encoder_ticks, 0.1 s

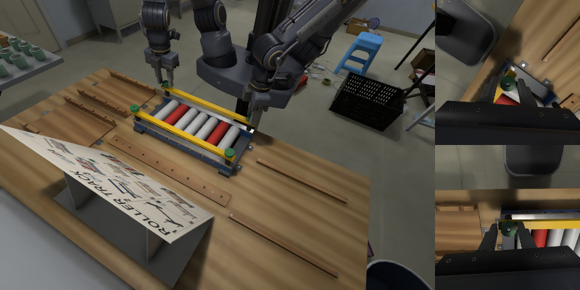R joints -2 21 3 120 -31 45 -158, 379 -205 912, 0 0 -100, -10 100 0, 38. L joints 2 24 18 121 -37 48 164, 369 156 913, 0 0 -100, 84 54 0, 38. Torso joints 505. Camera 878 279 1372, -57 -27 -77, -50 86 7
2026,2282,2082,3412,1701,2564,250,38,2072,2318,2248,3423,1632,2594,3918,38,505

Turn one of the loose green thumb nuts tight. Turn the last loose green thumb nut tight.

2026,2280,2078,3416,1705,2557,265,23,2092,2319,2270,3422,1624,2601,3902,22,505
